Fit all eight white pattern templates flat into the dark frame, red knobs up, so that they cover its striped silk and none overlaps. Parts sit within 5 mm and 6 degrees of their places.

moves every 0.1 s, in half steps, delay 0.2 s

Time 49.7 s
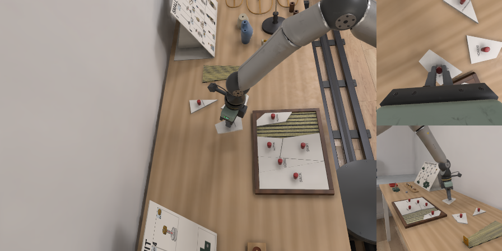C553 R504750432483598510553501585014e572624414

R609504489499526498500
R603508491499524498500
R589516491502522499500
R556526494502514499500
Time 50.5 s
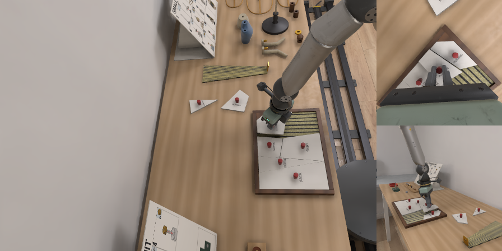C553 R536756429487598514573500568014e579616406

R500506500
R500502500
R500502500
hold
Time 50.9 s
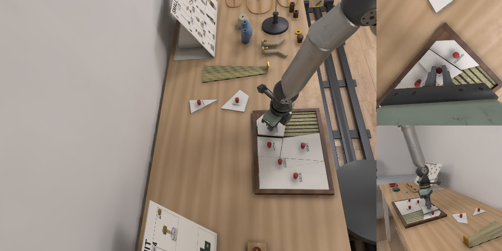C553 R536758429487598514573500568014e577618406

hold
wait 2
R500502500
R500506500
R499510498
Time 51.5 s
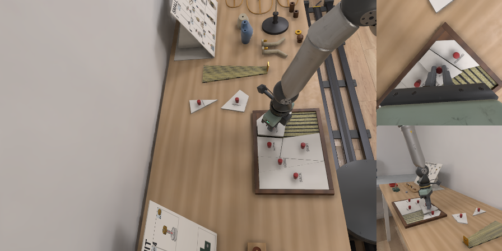C553 R536759429487598514573500568014e577618406

R499508498
R497506499
R497504499
hold
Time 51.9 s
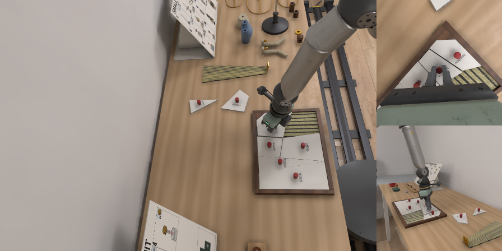C553 R535760429487598514573500568014e576619406

hold
R500500500500500500524
hold
hold
hold
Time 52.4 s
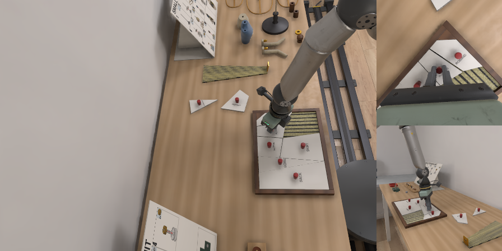C553 R535761429487598514573500568019e576620406

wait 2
R497478502
R488458507500498500500
R459462525499496498500
R428478547496496497500
